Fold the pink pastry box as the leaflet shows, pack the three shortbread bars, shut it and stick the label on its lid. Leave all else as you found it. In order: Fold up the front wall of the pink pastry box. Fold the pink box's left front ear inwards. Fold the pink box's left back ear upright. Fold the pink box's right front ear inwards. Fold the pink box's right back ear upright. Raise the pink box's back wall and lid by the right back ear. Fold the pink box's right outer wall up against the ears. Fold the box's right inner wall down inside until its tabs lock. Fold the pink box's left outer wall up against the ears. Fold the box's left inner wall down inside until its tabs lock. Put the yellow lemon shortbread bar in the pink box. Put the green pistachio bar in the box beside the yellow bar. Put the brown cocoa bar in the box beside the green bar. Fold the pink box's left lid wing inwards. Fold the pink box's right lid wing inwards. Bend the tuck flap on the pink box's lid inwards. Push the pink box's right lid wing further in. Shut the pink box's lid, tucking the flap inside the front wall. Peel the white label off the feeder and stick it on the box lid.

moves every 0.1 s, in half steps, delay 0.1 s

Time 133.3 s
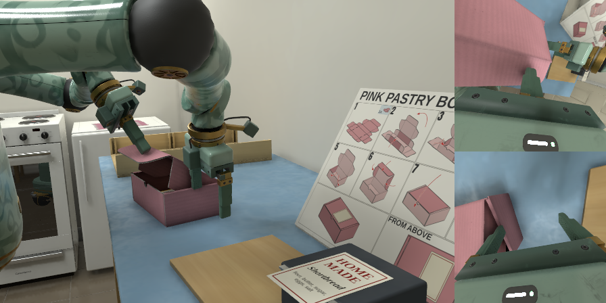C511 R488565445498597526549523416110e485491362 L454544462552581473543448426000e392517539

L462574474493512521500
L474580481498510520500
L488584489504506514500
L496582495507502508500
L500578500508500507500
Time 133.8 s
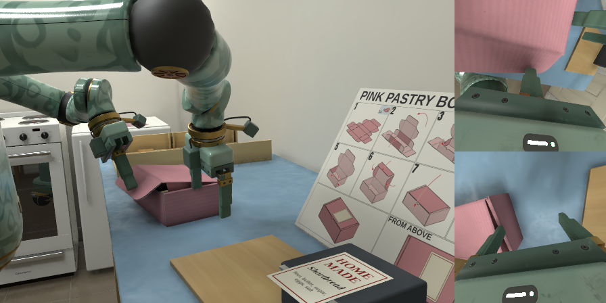C511 R488565445498597525549523416110e485491362 L447565457538588470544454423000e389527535

L501566503507500504500
L506524506
L513480510502500501500
L523446513
L526438515
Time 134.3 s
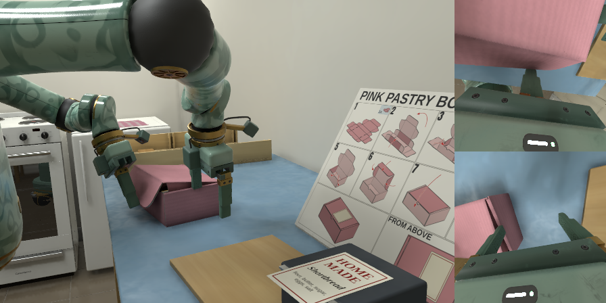C511 R488565445498597525549523416110e485491362 L449566458536589473545458421000e391527534

L530442517
L535454519
L535476519
L530496519
L520514513
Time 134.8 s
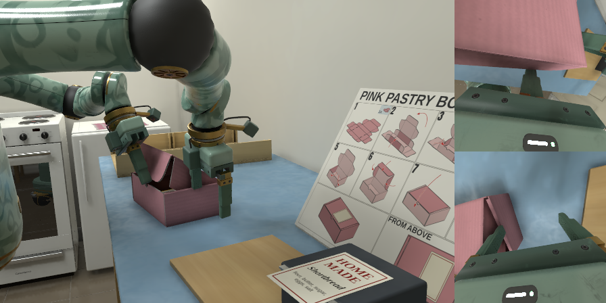C511 R488565445498597525549523416110e485491362 L456559462536589473545458421000e394521535

L508524507
L503518502
hold
hold
R504500493 L503512502
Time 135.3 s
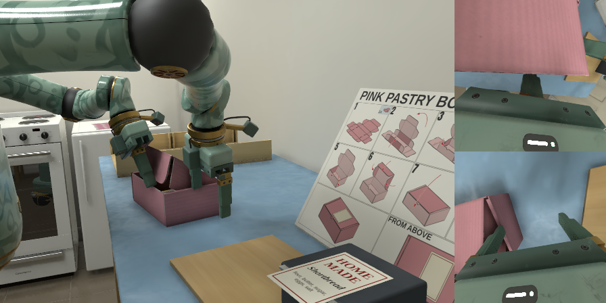C511 R488565445498597525549523416110e485491362 L456561462536589473545457421000e393522535

R506474490
R500448491 L502512501
R496434495
R494434499e496454500
R493436501
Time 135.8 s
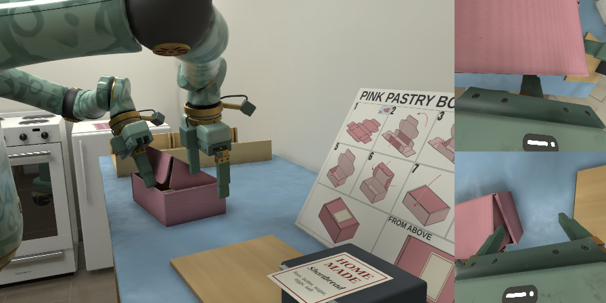C511 R487552444500598521549518415109e485482362 L457561462536589472545457422000e393522535

R484444507 L502512501
R476458519
R471480532
R470504538
R475534525
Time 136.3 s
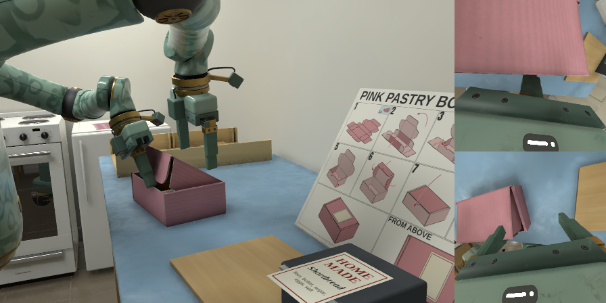C511 R481544449500598520549517415109e485476367 L457561462536589472545457422000e393522535

R482554504
R488554493
R490546492 L502510501
R494540494 L500500500
R496536495 L494488499
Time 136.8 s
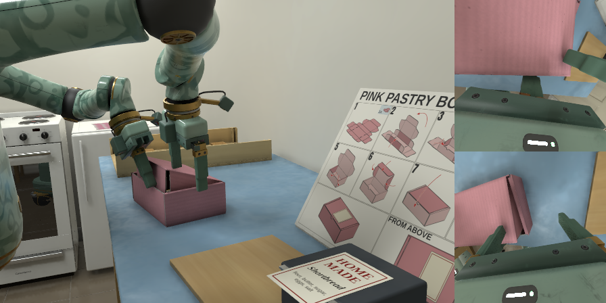C511 R477556449500598520549518415109e486483368 L456561462536589472545457422000e393522535

R497540496 L481480489
R497542498 L471478482
R497536498 L477486485
R498528499
hold
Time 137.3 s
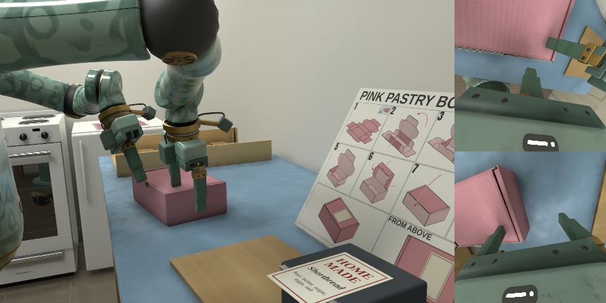C511 R477564449500598521549518415109e486488369 L452557460536589473545458421000e394520536

hold
hold
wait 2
L497498498
hold
hold
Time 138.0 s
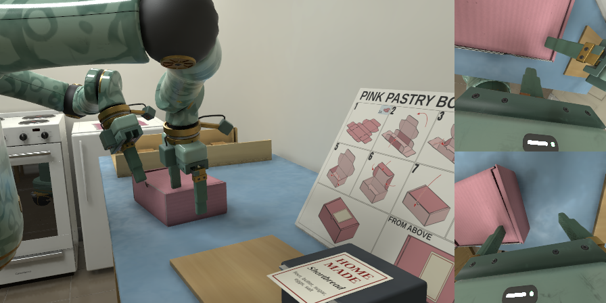C511 R477565449499598522549519415109e486488368 L451557459536589473545458421000e394519536

hold
R502492497511506501500 L498488499503500502536
R504474493524514506460 L497474498507500504500
R506458490532516509460 L497468496509500505500
R504454489535516508460 L498468499509500505500e522470494
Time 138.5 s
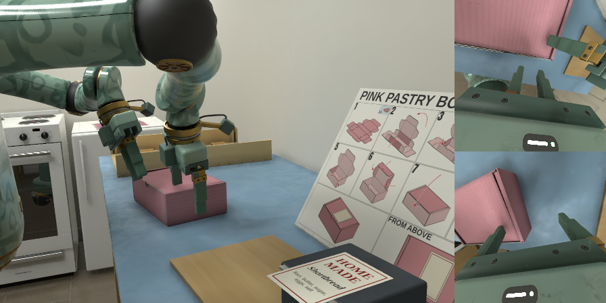C511 R477561448498594533543531415086e484490358 L451554459534591476546461420036e397514535

R505454487535518508460 L502470505507500504500
R506456485535518508469 L509472509507500504500
R508460477534520510500 L514476512509500505500
R508464470534522510500 L517480514510500503500
R509472464532522509500 L520486518508500502500
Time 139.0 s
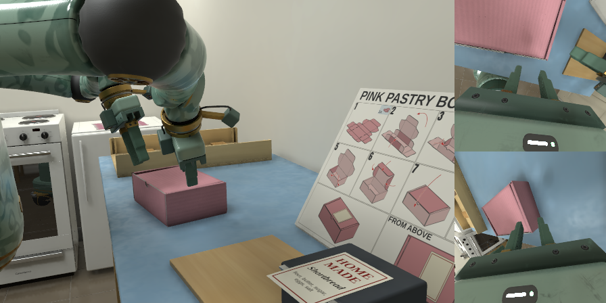C511 R479550443500579561526559423030e476493336 L453547461531594483547469417036e402506534

R509478459529524509500 L521490521507500504500
R509482455528524511500 L521492521509500505500
R509486450528526511500 L522494519509500505500
R511488444529528509500 L523494520508498502500
R513488441527528508500 L522496522508500502500
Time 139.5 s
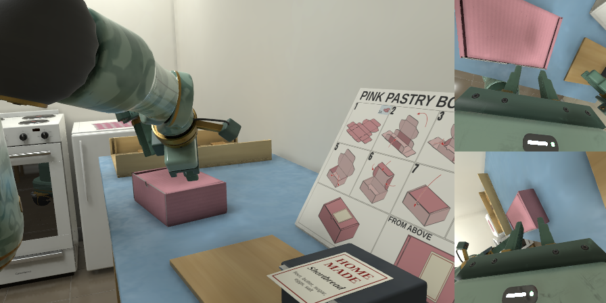C511 R482545431510561579503579439030e460494317 L459544466527596490548477416036e404502532

R514488434526528507500 L522494522509500505500
R515488433525528505500 L522494519509500505500
R514490437521524503500 L518496517508500502500
R511492444518520501500 L515496515506500501500
R512492445516520500500e456464480 L513496514505498503500
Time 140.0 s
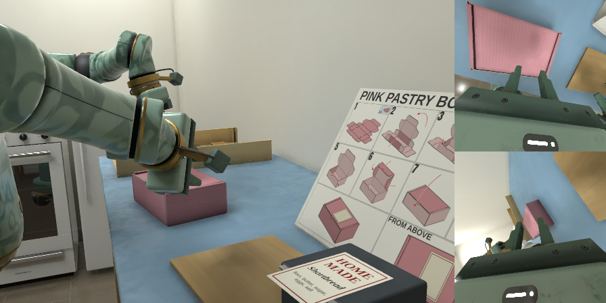C511 R486542414528543586487590459030e442490305 L465543471525597497549485414036e407498530

R517496429516524500500e462444486 L515496515505500503500
R519500405519526499500e455438486 L520494518508500502500
R520504390520526497500 L522494519508500502500
R520512385518522496500 L522494519507500504500
R519516387516518495500 L523496520509500505500
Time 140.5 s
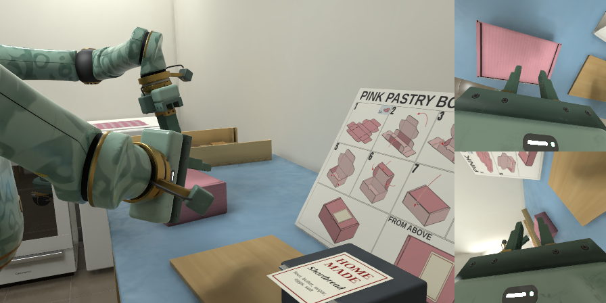C511 R491542388548527583481596479030e431477302 L470542476521598503550492414036e409496528

R519516387513514493500 L523496520510500503500
R521518388514508492500 L522494522510500503500
R524520392512504491500e507514499 L521492521507500504500
R534524398513498489500e522534501 L516496513505500503500
R548528405512494486500 L508498507
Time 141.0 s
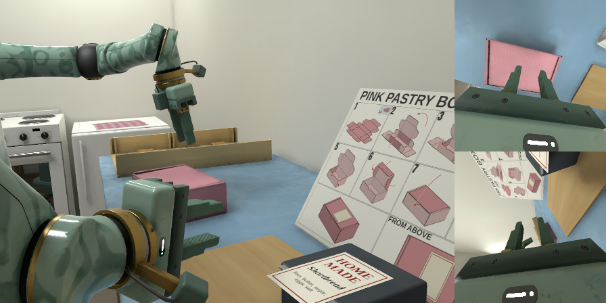C511 R496547361555515582487599490030e431478302 L476541481518598509550499413036e412493524

R556534412513490484500
R563536416512490482500
R548524442510494487500
R524510477
R505500498502502497500
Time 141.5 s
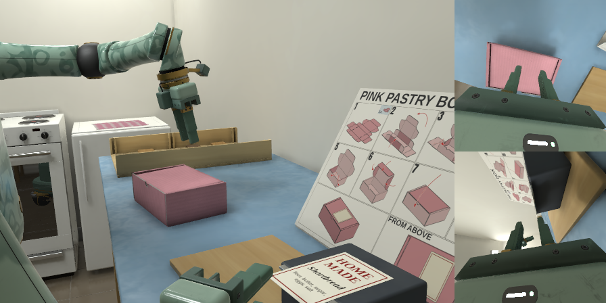C511 R508555341549501587499600500030e445492307 L477541481518598510550500413036e412493524

hold
hold
R502500501500500500500
hold
R503502506
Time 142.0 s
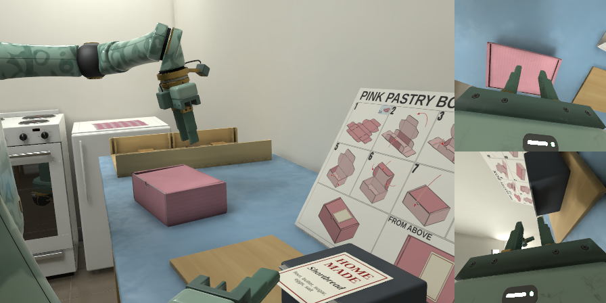C511 R508554341550500587500600500030e446493307 L476541482518598510550500413036e412493524

R514514519
R524522527
R526516528
R521504523
R517498523
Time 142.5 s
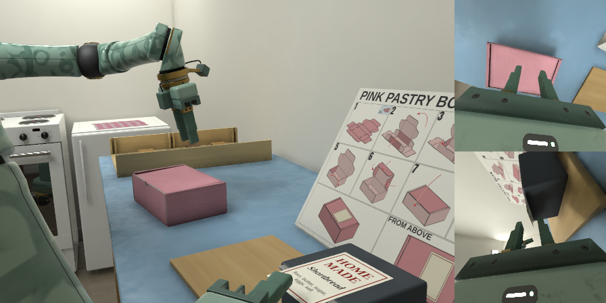C511 R513558346549500587500600500030e449496309 L476541482518598510550500413036e412493524

R514498519
R509500512
hold
hold
R498498499500500500470
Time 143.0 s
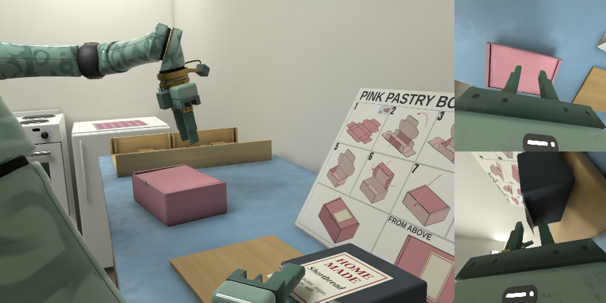C511 R516558350550500587500600500030e450497310 L476541482518598510550500413036e412493524

hold
hold
hold
R496496500
R483486493
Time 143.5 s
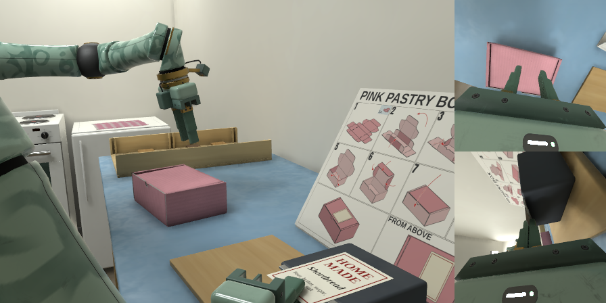C511 R516558350550500587500600500000e450497310 L476541482518598510550500413036e412493524

R469472485
R455448477
R455440477
R473460487
R490486497
